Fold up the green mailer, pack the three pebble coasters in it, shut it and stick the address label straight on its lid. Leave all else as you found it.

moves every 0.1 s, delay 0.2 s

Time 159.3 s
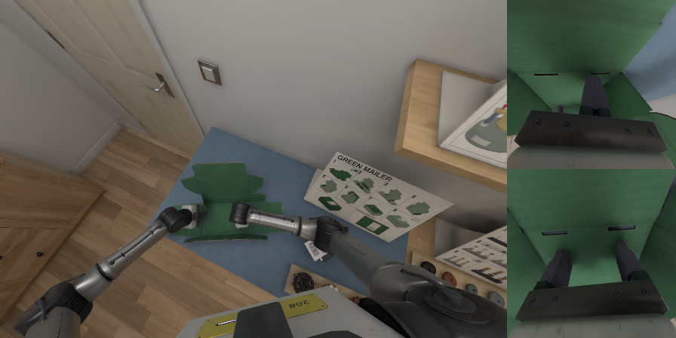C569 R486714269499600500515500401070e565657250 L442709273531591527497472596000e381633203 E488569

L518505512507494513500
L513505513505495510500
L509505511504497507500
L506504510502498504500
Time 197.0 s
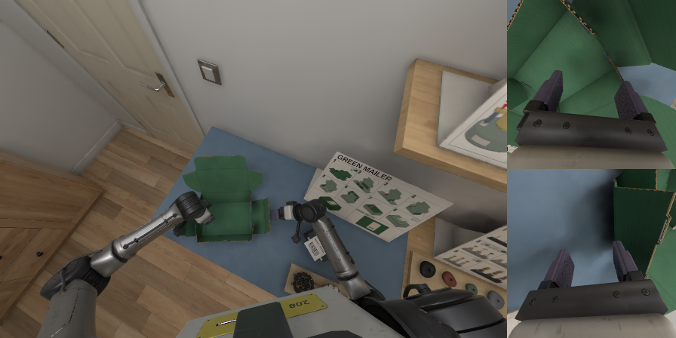C569 R527698270441581498419441497062e586656196 L446689272500600499441500581089e384631220 E488569

L487497502499531500500
L486498503499528499500
L488499504499522499500
L491499503499515500500
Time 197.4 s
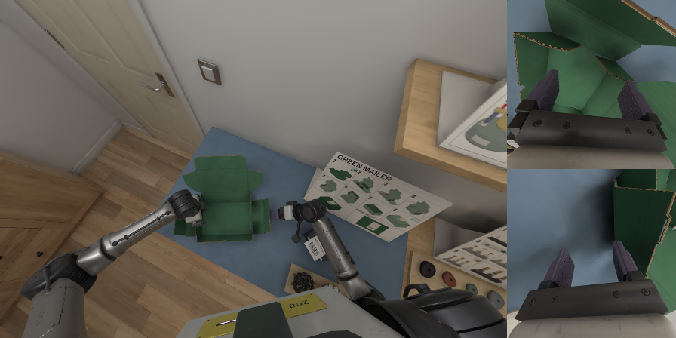C569 R527698270441581498419441497062e586656196 L441688272500600498482502598093e379625222 E488569

L496499501499508500500
L499500501500503500500
hold
L500500500
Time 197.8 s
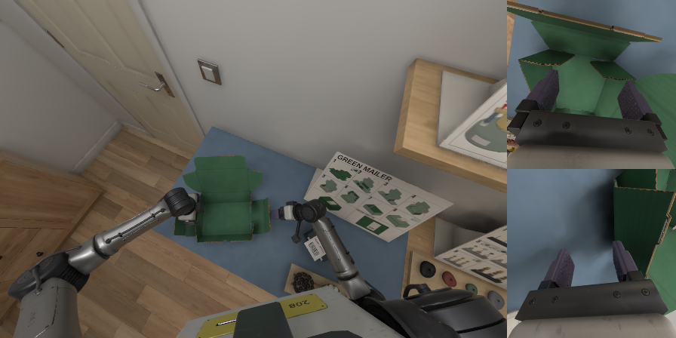C569 R527698270441581498419441497062e586656196 L438687273500600497496503600093e378623223 E488569

hold
hold
R500500501
hold
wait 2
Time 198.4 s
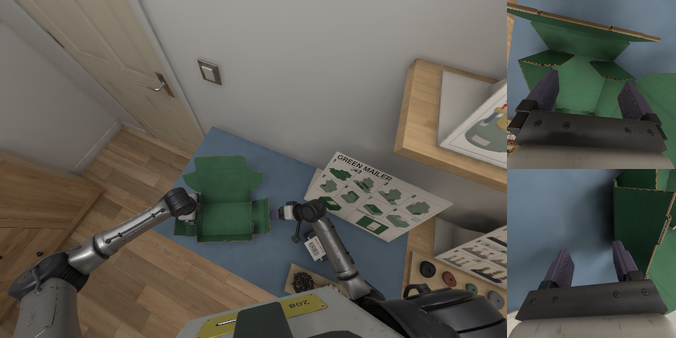C569 R527698270441581498419441497062e586656196 L438687273500600497496503600093e378623223 E488569

L500506500
L500512500
L500513499499500500500
L500511500498500500500
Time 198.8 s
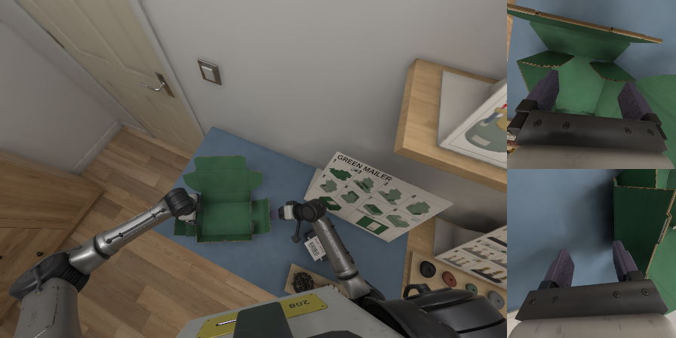C569 R527698271441581498419441497062e586656196 L438690273500600497496503600093e378623223 E488569

L500509500496500500500
L500507499496500500500
L501505494496500500500
R499500500500500500503 L501506488495500500500
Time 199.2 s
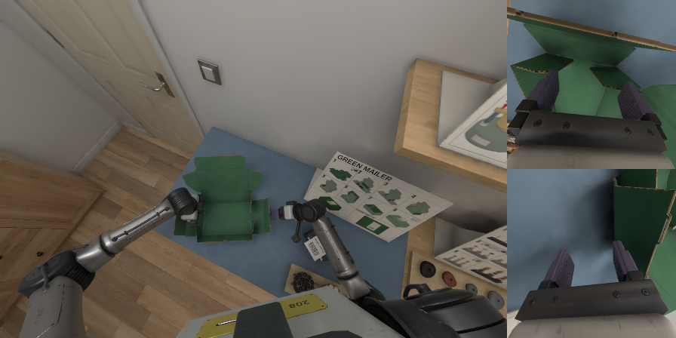C569 R527698271441581498419441497062e586656196 L438693274500600493496507600093e380625224 E488569

R494497499500500501500 L502507484494500500500
R487493499500500503500 L502508483493500500500e500500499
R480490499500500504500 L502509483493500499500
R476490500500500505500 L501510485494500499500
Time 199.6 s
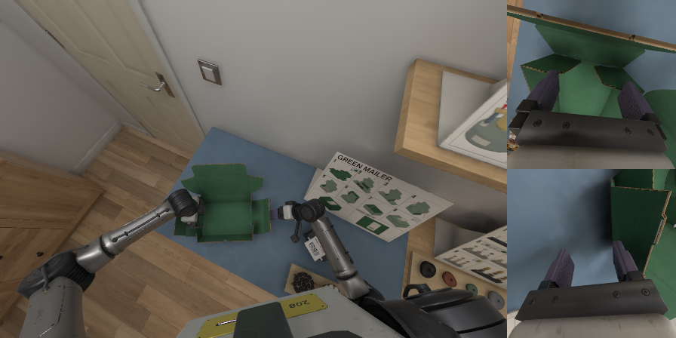C569 R524697270439579498421439497063e585656196 L439693269500599488496512599092e380625223 E488569

R474492499500500506500 L501511488497500500500
R473494499499500506500 L502511491500500500500
R472496499499500505500 L502511494502500500500
R471498500500500504500 L502511496503501500483
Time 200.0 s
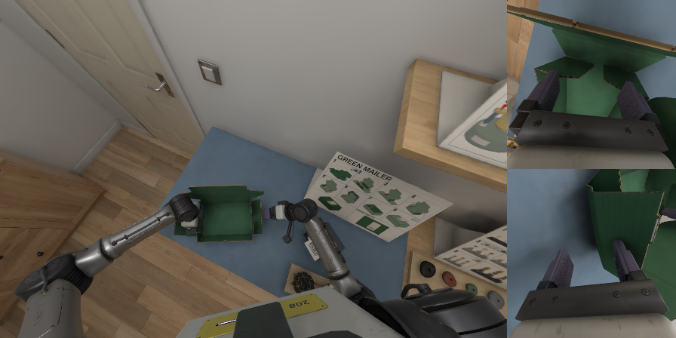C569 R514694270433574497426433497065e579658197 L439696264500599487496513599091e379625220 E488569

R472501500500500503500 L503511498502501500500
R474502499 L505512499501500500472
R476503498 L506513501502500499500
R478503498500500498500e479502501 L507514503504500499500
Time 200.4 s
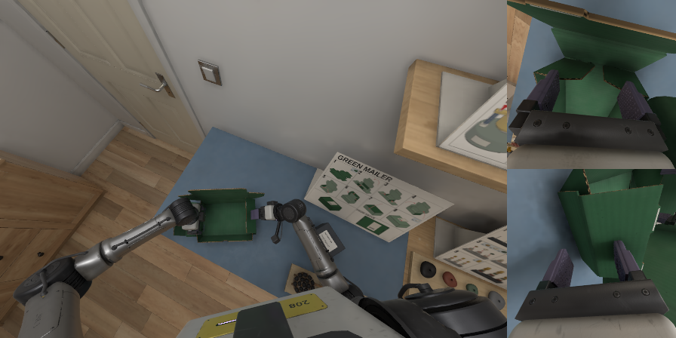C569 R501694270430571497429430497065e571659198 L439696264499600491496509600091e379626220 E488569

R480502498501500495500 L506513502507500500500
R483501498501500493500 L504512501508500500500
R490501498500500495500
L502510497
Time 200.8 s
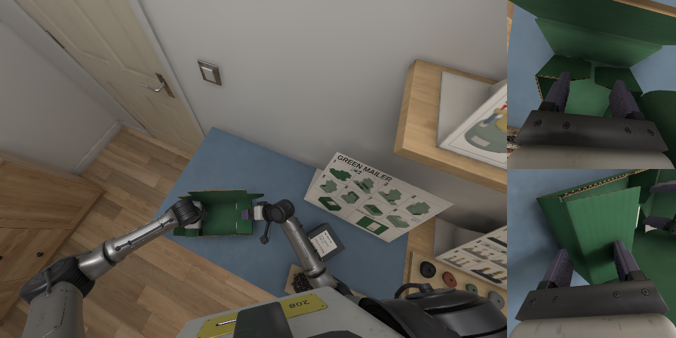C569 R492695270434575498425434497065e564660199 L441697267499600501496499600061e380627219 E488569

L502510496500500499500
hold
L501510496500500500500
hold
